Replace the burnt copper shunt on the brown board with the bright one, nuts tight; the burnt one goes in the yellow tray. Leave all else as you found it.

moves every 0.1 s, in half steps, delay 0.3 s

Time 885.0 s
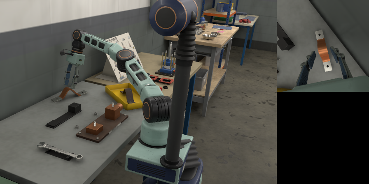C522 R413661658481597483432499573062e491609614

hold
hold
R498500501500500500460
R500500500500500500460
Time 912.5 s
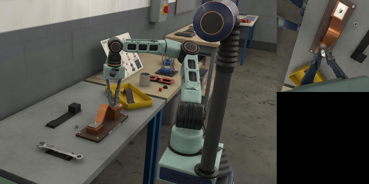C522 R479655595500600500403500474016e566591603

R497500499500608500500e500454468
R497500499500612500500
R497500499500610500500
R496500500500612500500e493452460
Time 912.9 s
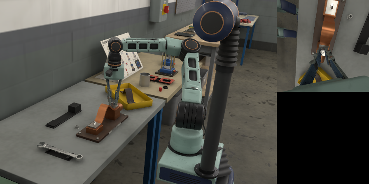C522 R480655595500600500400500507016e567586600

R496500500500612500500
R496500500500612500500
R494502500502612499500e483456453
R494502500501612497500
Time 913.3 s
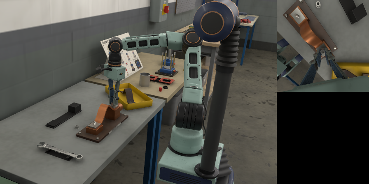C522 R480655595500600500447500585016e566573589

R494502502500612500500
R494502502501612502500e482464449
R494502502503612501500
R495502504502610499500e477472453
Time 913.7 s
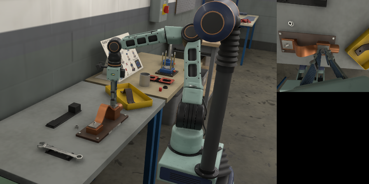C522 R480655595501600500518500598016e563566581

R495502504502612499500
R495502504502612499500e477478458
R495502504502612499500
R497502503502612499500e480486465
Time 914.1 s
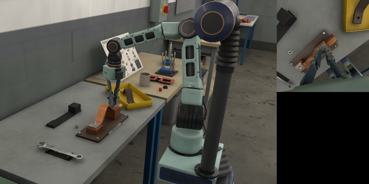C522 R480655595500600499590500544016e558558568

R498502505504612499500
R498502505502604499500
R500502504502566499500
R500502504502522499515
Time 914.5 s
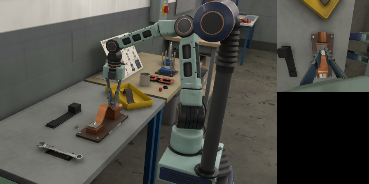C522 R480655595500600499596500471016e554555562

R500502504502504499509
hold
hold
hold
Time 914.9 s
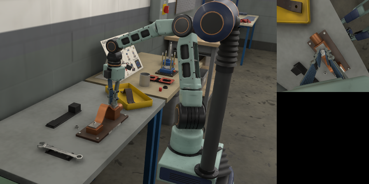C522 R479655595500600499571500429016e552554558

hold
R502502499500452500500e509506518
R502502499500406500500
R500502500500388500500e517512532
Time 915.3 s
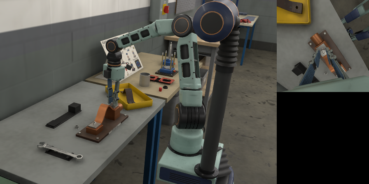C522 R479655595500600500570500429025e552554558

R499500498500388500500
R500500500500388500500e522516539
R500500500498388501500
R500500500498388501500
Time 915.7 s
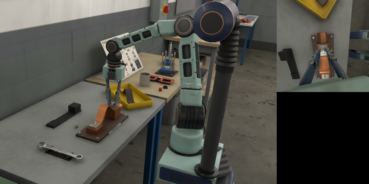C522 R479656595500600500599500486025e555555562

R500500500500390500500e523528547
R500500500500386500500
R501500502500390500500
R500500500500390500500e518538551
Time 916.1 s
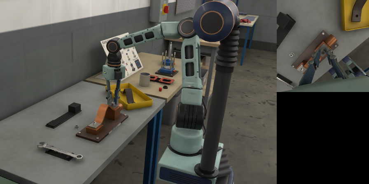C522 R479655595500600500576500565025e559559570

R500500500500388500500
R500502500500390500500e514546552
R500500500500388500500
R500502500500388500500
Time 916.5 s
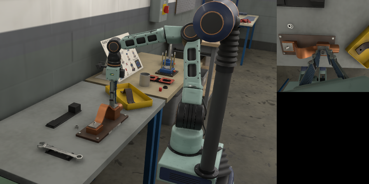C522 R479655595500600500503500600025e564566581

R500502500500388500500e505552545
R500500500500388500500
R500500500500390500500
R500500500500388500500e498550538
